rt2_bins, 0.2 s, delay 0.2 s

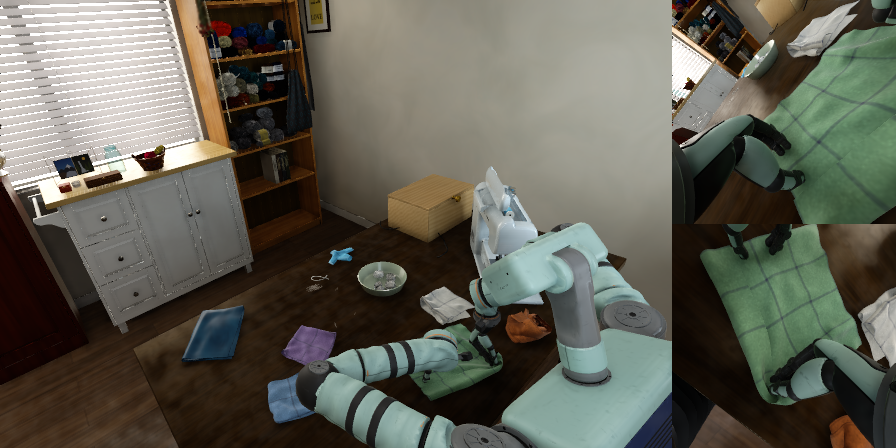R 372 -127 34, -67 -6 -74, 74 6 -67, 0, tips 12 33 105, 19 42 105, 3 41 106. L 470 36 13, -2 1 -100, -98 22 2, 32, tips 13 -17 104, 17 -61 105, 3 -62 105. Base. Camera -24 540 845, 76 -44 -47, -54 -84 -8

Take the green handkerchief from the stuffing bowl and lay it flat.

0 129 128 128 128 128 128 255 128 128 128 128 128 128 128 128 128 131 134 128 128 128 134 153 128 128 128 128 128 128 128 128 128 128 128 128
